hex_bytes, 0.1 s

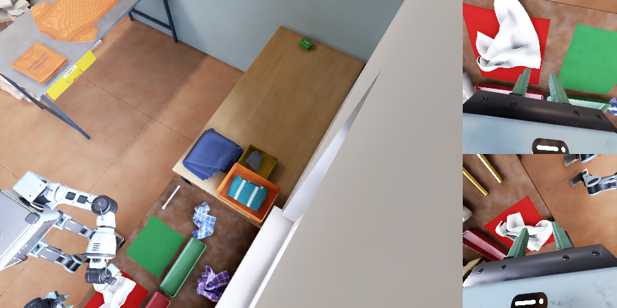R -850 1538 -126, 8 100 6, -62 0 78, 47. L -637 1558 -18, 2 100 -6, 61 3 79, 38. Base. Camera 1725, -3 92 39, 100 3 0

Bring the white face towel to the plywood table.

79A83185E7E88077218C77AB7FA8648047FD7B3A7E800800800
